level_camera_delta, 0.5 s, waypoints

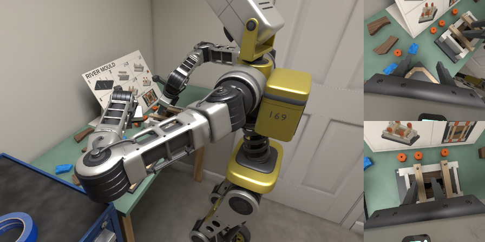R -81 512 871, -33 86 38, 37 -26 89, 34. L -192 479 690, -11 81 58, 98 0 19, 65. Base. Camera 614, 1 55 83, 100 -2 0

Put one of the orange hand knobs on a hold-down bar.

R468509596481469503507 L500500500 B500500500
